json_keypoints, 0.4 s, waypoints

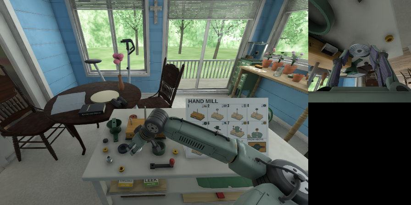R 640 146 72, 25 43 -87, -86 51 0, 57. Base. Camera 246 10 551, 86 10 -50, 12 -99 0
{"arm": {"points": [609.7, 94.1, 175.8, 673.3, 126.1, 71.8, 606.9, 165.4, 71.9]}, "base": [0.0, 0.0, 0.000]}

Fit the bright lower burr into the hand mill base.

{"arm": {"points": [693.0, 92.8, 294.5, 758.9, 113.7, 190.8, 709.1, 159.7, 190.5]}}
